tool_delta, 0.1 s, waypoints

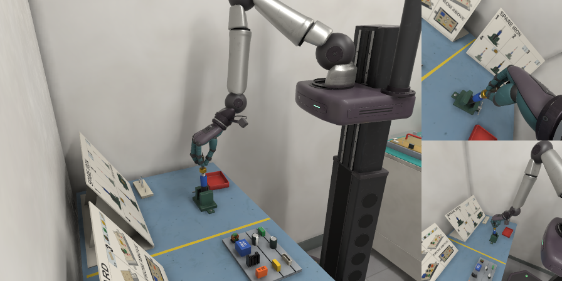R -39 487 978, -11 99 -1, -89 -10 -44, 1, tips 16 39 124, 21 53 125, 4 56 125, -12 49 122, -28 52 110. Base. Camera 660, -1 38 92, 100 3 0

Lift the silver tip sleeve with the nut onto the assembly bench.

R498503465501500500499t499511496i499495498m501495498r500500500l500500500 B500500500
